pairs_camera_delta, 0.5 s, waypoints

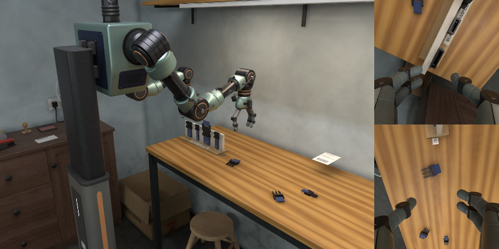R 262 6 1525, 2 94 33, 83 -20 53, 69, tips 0 -43 146, 12 42 146, -12 43 147. L -8 -63 1869, 2 94 33, -46 30 -83, 47, tips 0 33 145, 12 -32 146, -12 -32 146. Base. Camera 724, -2 -94 -33

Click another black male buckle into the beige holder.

R: position x=-5 y=-3 z=+4 rotation rx=-0.3 ry=+0.1 rz=-0.3 grip=-1 index index_x=+0 index_y=+0 index_z=+0 middle middle_x=+0 middle_y=+0 middle_z=+0 | L: position x=-5 y=+0 z=+4 rotation rx=-0.3 ry=+0.1 rz=-0.3 grip=+1 thumb thumb_x=+0 thumb_y=+1 thumb_z=+0 index index_x=+0 index_y=+0 index_z=+0 middle middle_x=+0 middle_y=+0 middle_z=+0 | base forward=+37 left=-38 turn_left=+0.0
